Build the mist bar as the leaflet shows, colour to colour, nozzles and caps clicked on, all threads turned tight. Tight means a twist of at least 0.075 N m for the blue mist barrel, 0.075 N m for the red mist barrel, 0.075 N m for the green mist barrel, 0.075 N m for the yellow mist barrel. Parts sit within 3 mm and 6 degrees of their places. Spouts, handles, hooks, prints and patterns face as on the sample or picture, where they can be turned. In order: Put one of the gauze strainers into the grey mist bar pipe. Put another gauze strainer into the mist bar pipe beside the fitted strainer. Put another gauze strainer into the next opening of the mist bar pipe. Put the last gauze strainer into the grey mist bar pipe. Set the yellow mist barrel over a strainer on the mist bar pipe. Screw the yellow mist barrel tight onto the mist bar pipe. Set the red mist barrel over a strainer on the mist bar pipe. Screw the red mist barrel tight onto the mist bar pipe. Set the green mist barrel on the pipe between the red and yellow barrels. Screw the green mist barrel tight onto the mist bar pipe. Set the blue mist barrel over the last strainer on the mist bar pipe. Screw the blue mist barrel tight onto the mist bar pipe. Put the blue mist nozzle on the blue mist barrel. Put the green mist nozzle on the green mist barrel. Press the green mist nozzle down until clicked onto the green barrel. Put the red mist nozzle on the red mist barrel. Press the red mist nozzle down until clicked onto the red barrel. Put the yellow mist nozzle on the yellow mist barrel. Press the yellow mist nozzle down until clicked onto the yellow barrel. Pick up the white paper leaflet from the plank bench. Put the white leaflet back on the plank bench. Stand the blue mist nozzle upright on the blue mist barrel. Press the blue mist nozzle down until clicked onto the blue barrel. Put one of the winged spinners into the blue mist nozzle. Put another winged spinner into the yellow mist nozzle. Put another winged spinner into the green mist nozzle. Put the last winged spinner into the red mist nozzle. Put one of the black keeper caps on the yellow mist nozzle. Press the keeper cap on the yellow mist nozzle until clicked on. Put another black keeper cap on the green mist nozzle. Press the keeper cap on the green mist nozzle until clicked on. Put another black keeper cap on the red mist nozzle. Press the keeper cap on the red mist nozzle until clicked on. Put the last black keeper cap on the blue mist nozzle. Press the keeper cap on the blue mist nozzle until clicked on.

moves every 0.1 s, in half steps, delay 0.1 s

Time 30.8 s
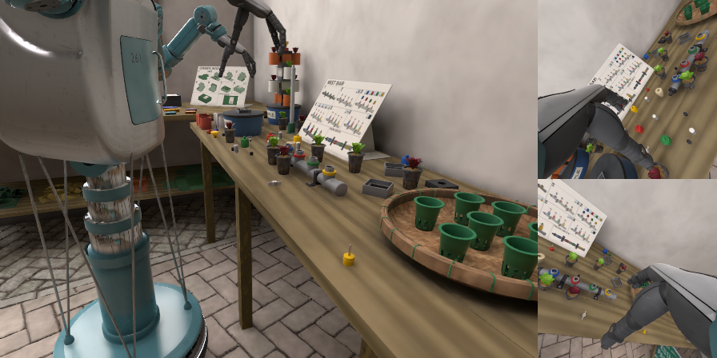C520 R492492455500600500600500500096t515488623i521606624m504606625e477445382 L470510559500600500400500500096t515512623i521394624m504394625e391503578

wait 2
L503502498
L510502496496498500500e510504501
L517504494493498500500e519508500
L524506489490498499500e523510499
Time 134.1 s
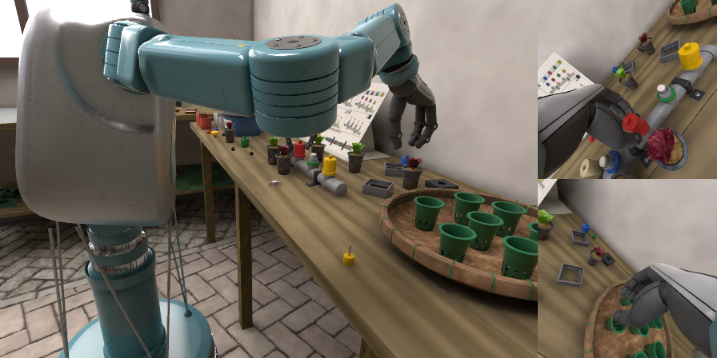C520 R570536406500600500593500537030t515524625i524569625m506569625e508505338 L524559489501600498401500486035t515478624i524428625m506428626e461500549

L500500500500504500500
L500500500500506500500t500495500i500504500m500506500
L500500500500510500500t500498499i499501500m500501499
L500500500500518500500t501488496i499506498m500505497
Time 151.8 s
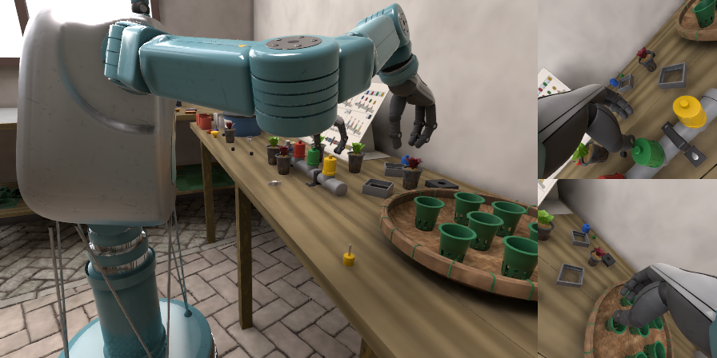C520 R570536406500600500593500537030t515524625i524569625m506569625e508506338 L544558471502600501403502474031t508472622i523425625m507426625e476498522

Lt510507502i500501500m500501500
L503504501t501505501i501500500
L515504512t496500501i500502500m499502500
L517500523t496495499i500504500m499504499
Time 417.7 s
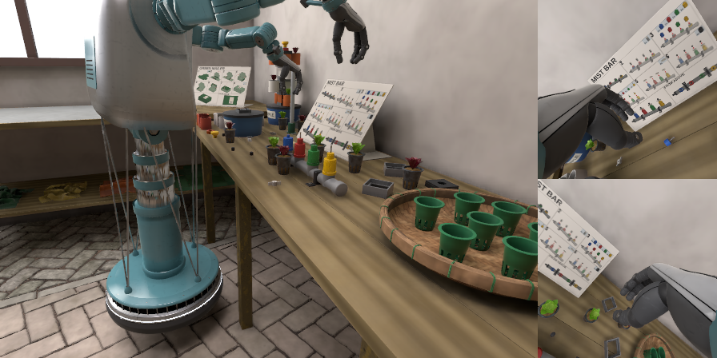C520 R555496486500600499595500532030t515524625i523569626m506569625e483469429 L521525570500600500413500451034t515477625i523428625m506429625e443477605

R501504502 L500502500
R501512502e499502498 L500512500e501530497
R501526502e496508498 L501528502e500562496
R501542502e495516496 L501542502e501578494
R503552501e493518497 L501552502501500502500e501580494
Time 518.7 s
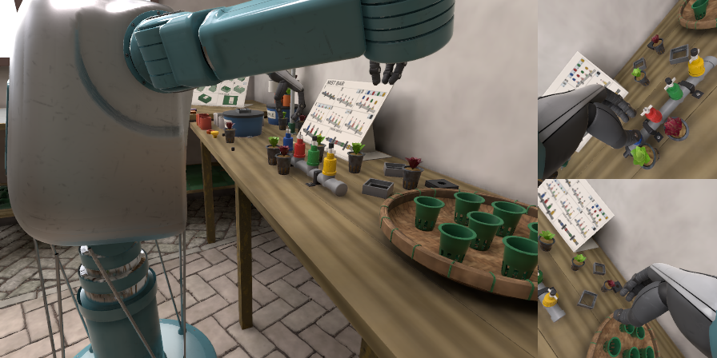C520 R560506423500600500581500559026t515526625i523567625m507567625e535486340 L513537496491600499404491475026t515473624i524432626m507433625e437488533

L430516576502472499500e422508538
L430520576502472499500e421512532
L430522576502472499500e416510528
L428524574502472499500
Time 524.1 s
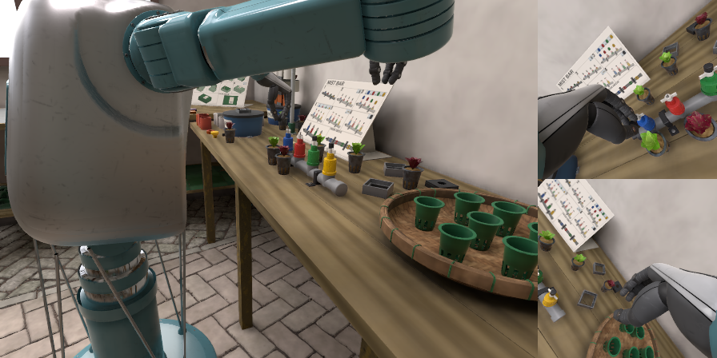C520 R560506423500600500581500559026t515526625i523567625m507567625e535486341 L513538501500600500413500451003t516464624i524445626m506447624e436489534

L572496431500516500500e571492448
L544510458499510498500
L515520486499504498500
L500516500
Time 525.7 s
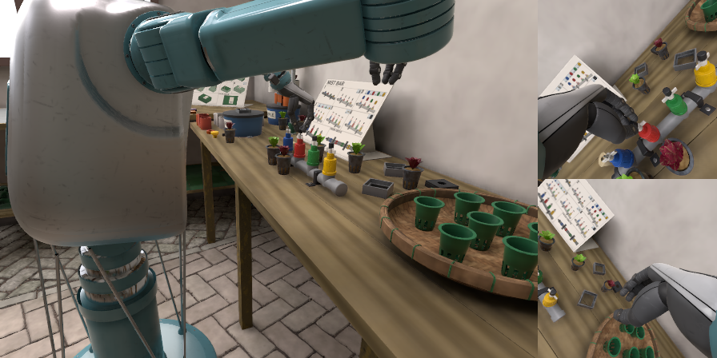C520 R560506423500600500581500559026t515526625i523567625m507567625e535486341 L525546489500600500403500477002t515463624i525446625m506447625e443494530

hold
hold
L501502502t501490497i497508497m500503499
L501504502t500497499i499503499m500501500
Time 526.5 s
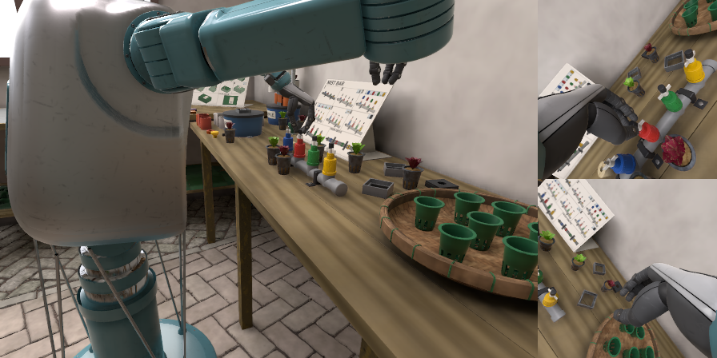C520 R560506423500600500581500559026t515526625i523567625m507567625e535486341 L525547489500600500401500487006t515466624i525444626m506446625e442495531

L500486500499500506500t500504500i500493500m500492500
L506474501498500511500t500506500i500492499m500492500e512476490
L524480504499500517500t500503500i499495499e529476475
L538494507498500520500t501500500i499498500m501498500e541490464
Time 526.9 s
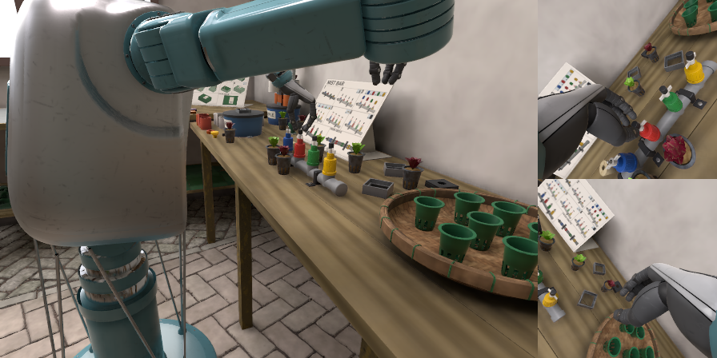C520 R560506423500600500581500559026t515526625i523567625m507567625e535486341 L526543490494600499401494487018t515471624i525437625m506438625e445491528

L529500505497500514500i499500501e529494472
L511502502t500499500e510496489
Le502500499
Lm500500501
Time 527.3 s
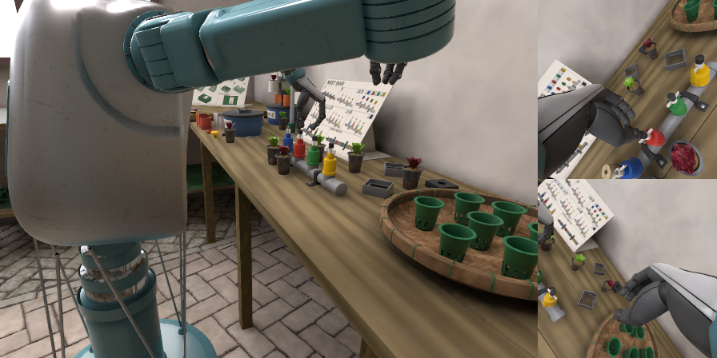C520 R560506423500600500581500559026t515526625i523567625m507567625e535486341 L530543490486599498402486487018t515470624i524436626m507437625e449490524

hold
L500502500
L498508501
L498518501
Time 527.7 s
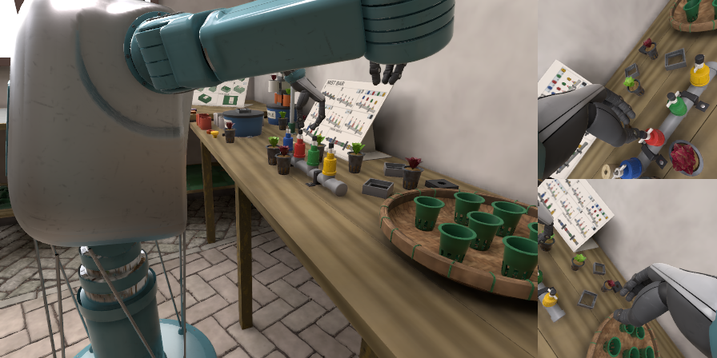C520 R560506423500600500581500559026t515526625i523567625m507567625e535486341 L530543490486599498402486487018t515470624i524436626m507437626e449491525

L498522501
L496530500
L497536502
L497536502t501499501
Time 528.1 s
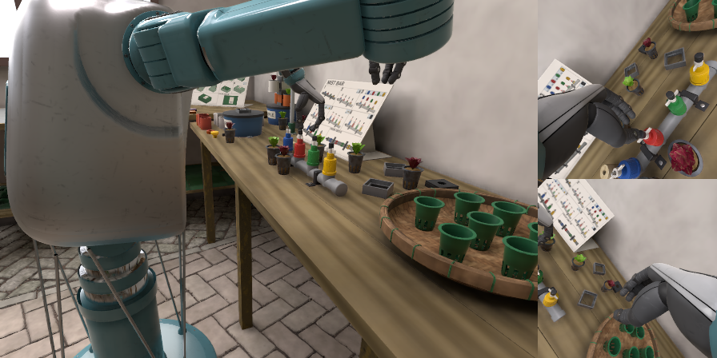C520 R559506423500600500581500559026t515526625i523567625m507567625e535486341 L530545490487599498402487487018t514470624i524436626m507437626e449492525

hold
hold
L498516501t501506501i500494500m500494500
L499498498503500498500t502507501
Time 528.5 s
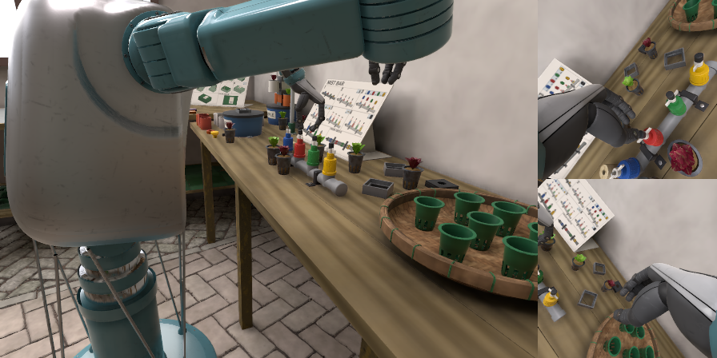C520 R559506423500600500581500559026t515526625i523567625m507567625e535486341 L530545490486599497402486487018t514470624i524436626m507437626e449492525

L494490480504500483500t501508501
L484490460505500471500t501506501
L485510469504500476500t500501500
L495536489e496516505
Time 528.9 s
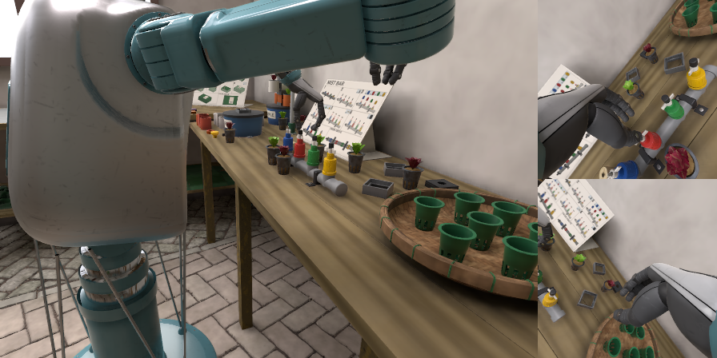C520 R560506423500600500581500559026t515526625i523567625m507567625e535486341 L528543485499600500401499487032t516477625i524431626m507431626e446492527

L502540499t499498499e500516500
L502530499e502514499
L503516501
L507508503
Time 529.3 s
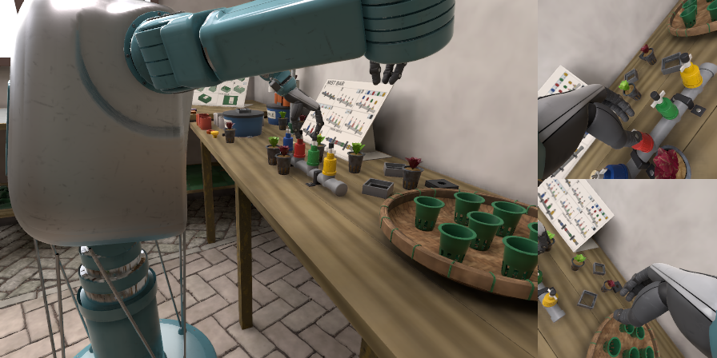C520 R560506423500600500581500559026t515526625i523567625m507567625e535486341 L528550485500600500401500487030t515476624i524430626m507431626e447495527

L507502503
L504500502
hold
hold
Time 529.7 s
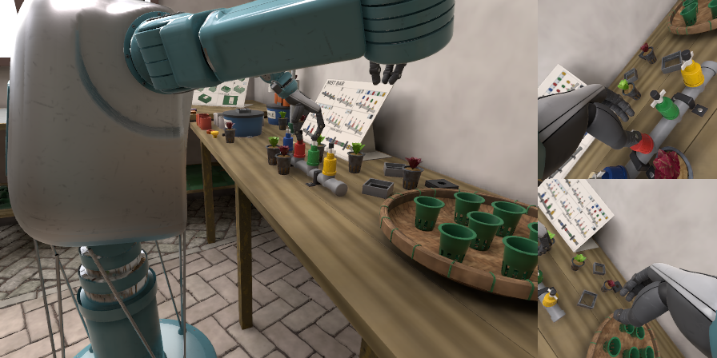C520 R560506423500600500581500559026t515526625i523567625m507567625e535486341 L529551485500600500401500487030t515475624i524430626m507431626e447495527

hold
L496498498i500501500m500501500
L493494497t500496499i500503499m500503499
L494480499t500498500i500502500m500502500
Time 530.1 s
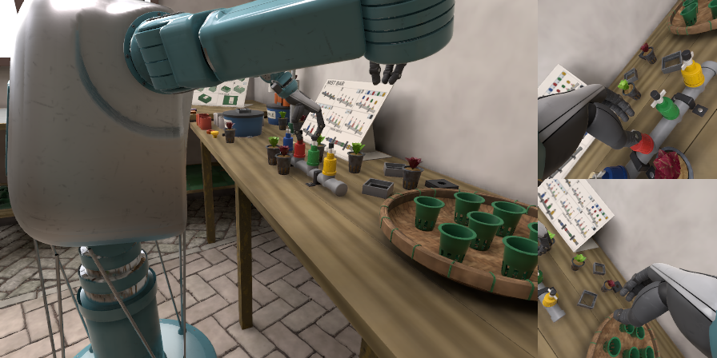C520 R560506423500600500581500559026t515526625i523567625m507567625e535486341 L529551485500600500401500487029t515475624i524431626m507431626e447495527

L497466502t500497499i500502499m500502499
L489454516499490498500t501493499i500504500m500504499
L477450534499480498500t500501500i501500500m500499500
L465458553499470498500t500503501i500499501e462472526
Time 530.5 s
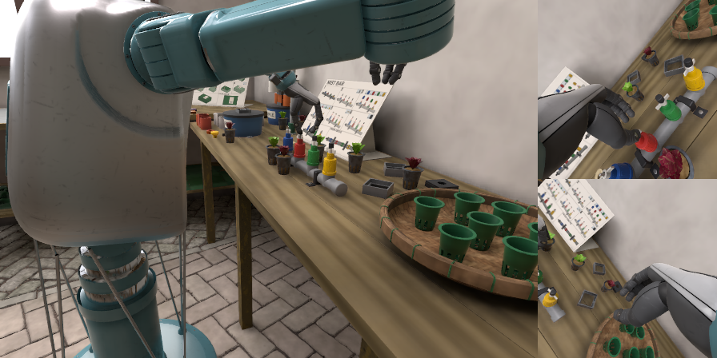C520 R560506423500600500581500559026t515526625i523567625m507567625e535486341 L528544486501600500401501484022t515471623i524434625m507434625e445492528

L455472567498464497500i500498500e453476530
L450480574498462497500
L448484575500462496500
L448488575500462496500
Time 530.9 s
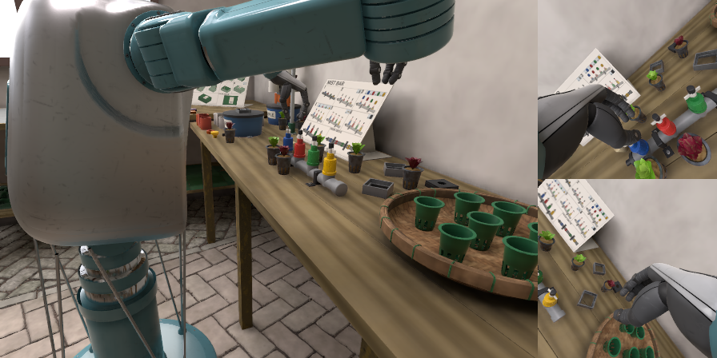C520 R560506423500600500581500559026t515526625i523567625m507567625e535485340 L519537500503600499408503460026t515474624i524433625m507432625e435488535

L448490575498462497500
L449492577499462498500e446492523
L448492575499462498500
L448494575500462496500
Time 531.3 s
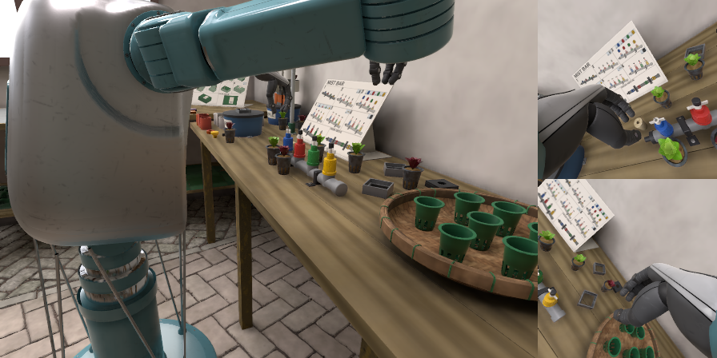C520 R560506423500600500581500559026t515526625i523567625m507567625e535486340 L506535518507600500426505433026t515474624i524433625m507432625e420487542

L448496575500462496500
L448500575499462498500
L450502574499462498500e454502510
L449504577500462496500e455502507
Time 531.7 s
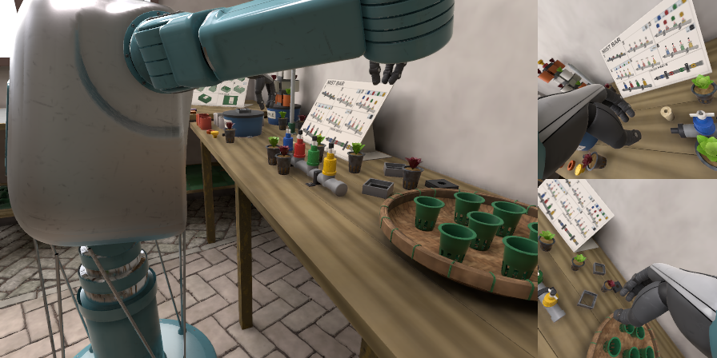C520 R560506423500600500581500559026t515526625i523567625m507567625e535486340 L496534533510600501445506417026t515474624i524433625m507432625e412488544

L449504577500462496500e457506506
L448506575500462496500e460508504
L448508575500462496500e462508503
L448510575498462497500e463508502
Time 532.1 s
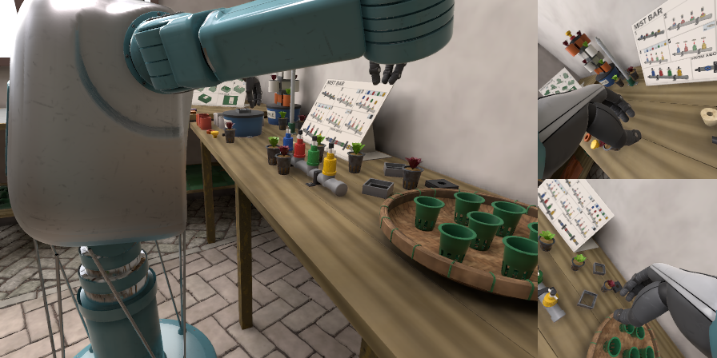C520 R560506423500600500581500559026t515526625i523567625m507567625e535486340 L484535552513599504475507403026t515474624i524433625m507432625e400490546

L450514574498462497500e468510502
L450516574501462497500e472512501
L449518573501462497500e474510500
L450520574500462496500e478508500
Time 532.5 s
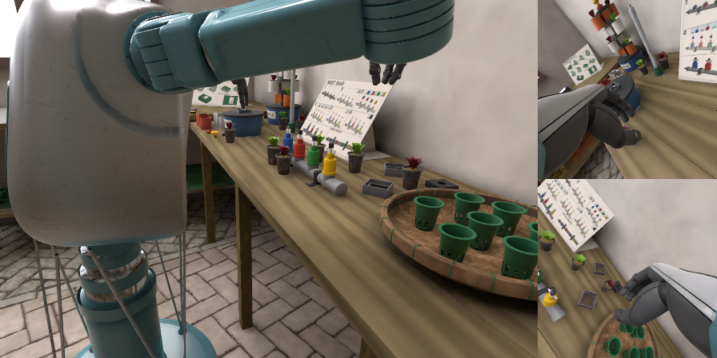C520 R560507423500600500581500559026t515526625i523567625m507567625e535486341 L473538568514599506503506400026t515474624i524433625m507432625e393492546

L452522573500462496500
L451526572500462496500
L452530571500464496500
L452534571500464496500
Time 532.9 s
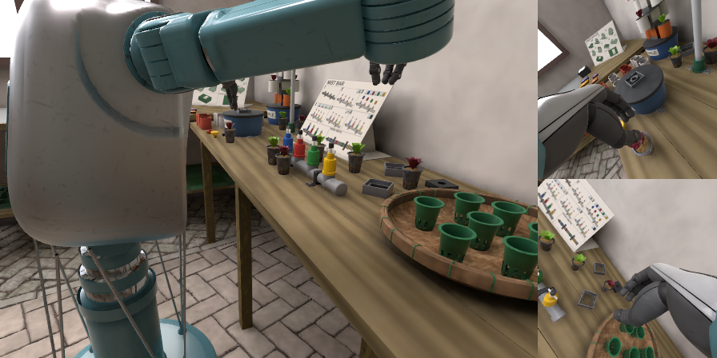C520 R560507423500600500581500559026t515526625i523567625m507567625e535486341 L463543584515598509532504405026t515474624i524433625m507432625e390495546

L454536569498462497500
L455538567498462497500
L456544566500462496500e517510501
L458548565501462497500
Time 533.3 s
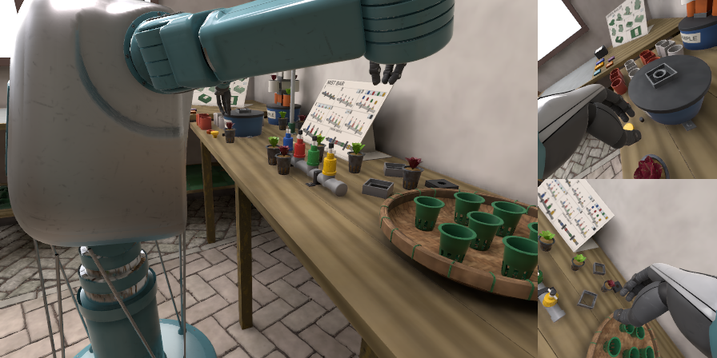C520 R560506423500600500581500559026t515526625i523567625m507567625e535486341 L454550597515598512554502416026t515474624i524433625m507432625e391497546

L461548558501464497500
L477544534501478497500
L493530512
L500514500
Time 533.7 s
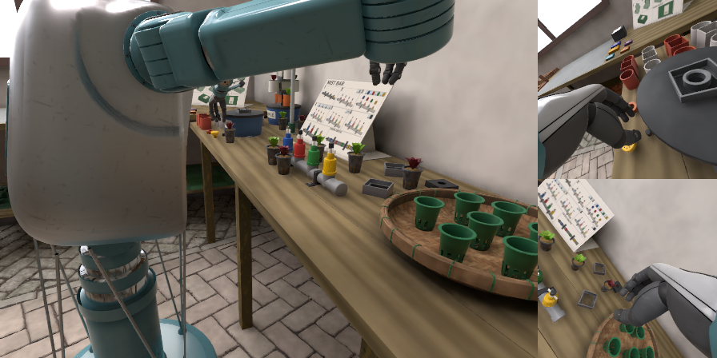C520 R560507423500600500581500559026t515526625i523567625m507567625e535486340 L446561609515598515573500431026t515474624i524433625m507432625e396501546

hold
hold
L500500500
L500502500
L503516501
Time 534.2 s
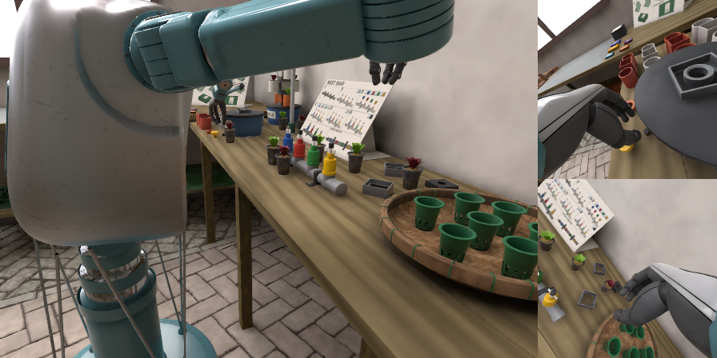C520 R560506423500600500581500559026t515526625i523567625m507567625e535486340 L446562609515598515572500431026t515474624i524433625m507432625e396501546

L507530503
L508540505
L506542506
L503538505
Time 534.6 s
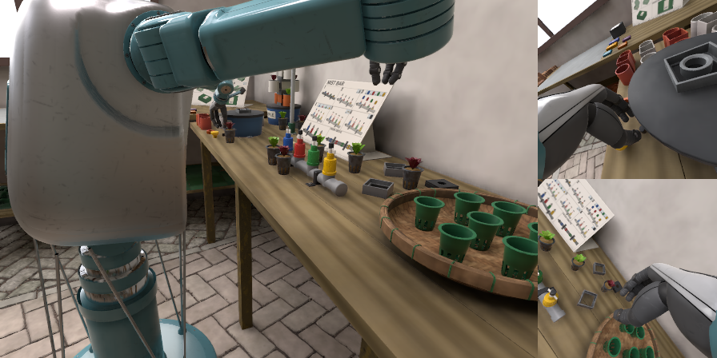C520 R560506423500600500581500559026t515526625i523567625m507567625e535486340 L447569610515598515572500431026t515474624i524433625m507432625e400505546

L505532504
L504524502
L502514503
L501506502
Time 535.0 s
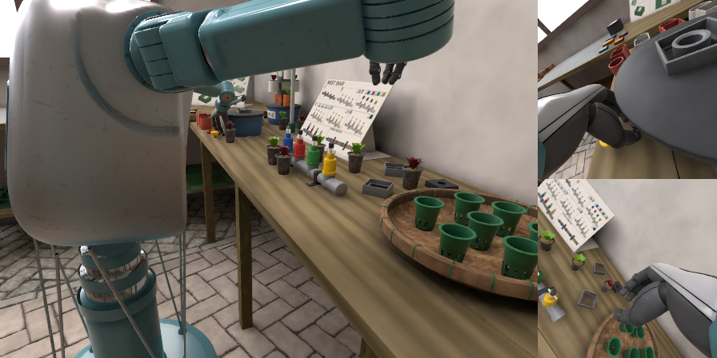C520 R560506423500600500581500559026t515526625i523567625m507567625e535486340 L448575611515598515572500431026t515474624i524433625m507432625e402508545

hold
hold
Lt500495500i500504500m500504500
hold
Lt500495500i500504500m500504500
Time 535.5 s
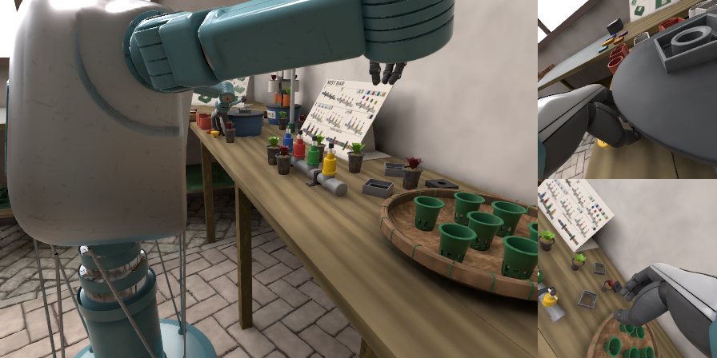C520 R560506423500600500581500559026t515526625i523567625m507567625e535486340 L448575611514598515572500431022t515471624i524435625m507434625e402508545

Lt500496500i500504500m500504500
Lt500496500i500504500m500504500
Lt500496500i500505500m500504500
L500502500t500496500i500505500m500504500
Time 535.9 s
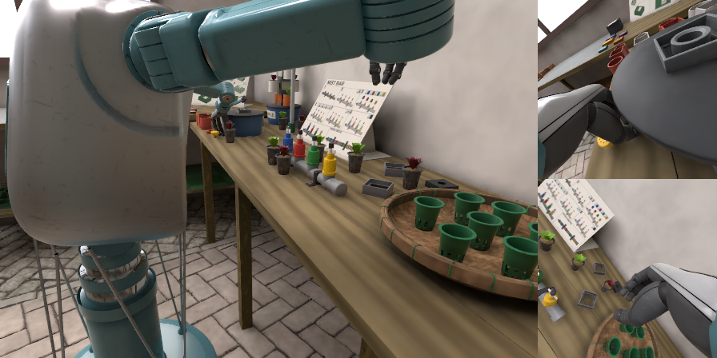C520 R560506423500600500581500559026t515526625i523567625m507567625e535486340 L448575611515598515572500431011t516466624i524440625m507439625e402508545

Lt500496500i500505500m500504501
Lt500501500i499500500m500504501
Li499499500m500504501
Lt500496499i499503499m500501499
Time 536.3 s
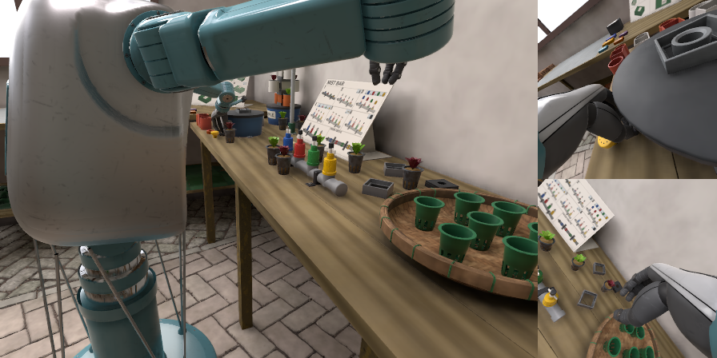C520 R560506423500600500581500559026t515526625i523567625m507567625e535486340 L448575611514598515572500431008t515466625i524442626m507444626e402508545

Lt501488497i499507498m499502498
Lt501483494i499509497m499504497
Lt501483494i499509497m499506497
hold
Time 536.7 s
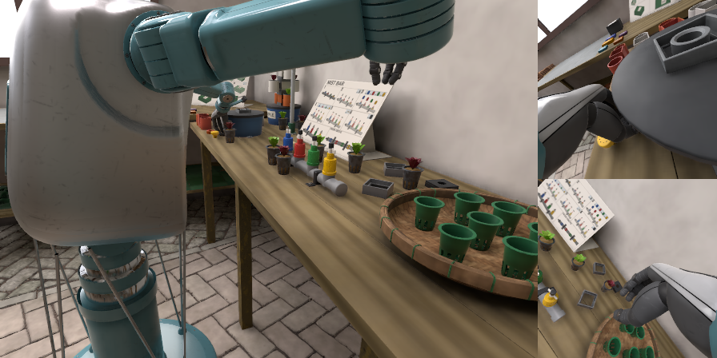C520 R560506423500600500581500559026t515526625i523567625m507567625e535486340 L448575611515598515572500431003t515462624i524443626m506444625e402508545

Li498509497
Lt502486495
hold
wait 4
L500496500
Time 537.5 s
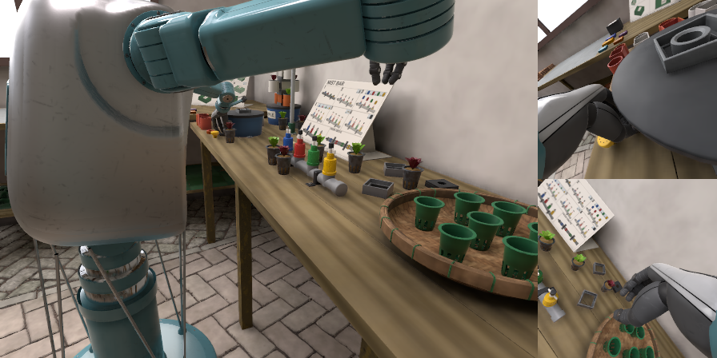C520 R560506423500600500581500559026t515526625i523567625m507567625e535486340 L448575611515598515572500431003t515462624i525444626m506444625e402508545

L497488499
L495474496t502488496m500505498e489480505
L493460493t503491497m501503499
L493448493
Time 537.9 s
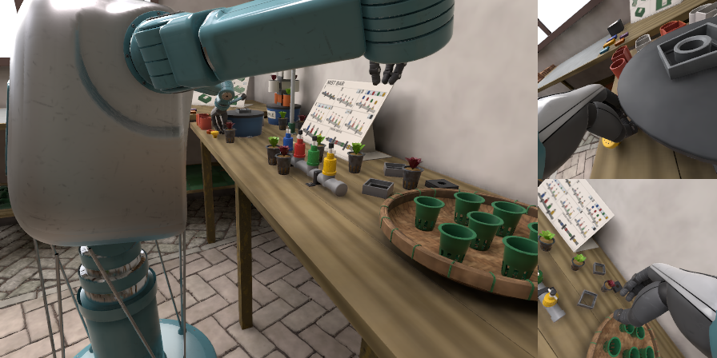C520 R560507423500600500581500559026t515526625i523567625m507567625e535486341 L447570610515598515572500431002t515462624i525443626m506445624e400504546

L492442491m500502499
L493452493
L496476498
hold
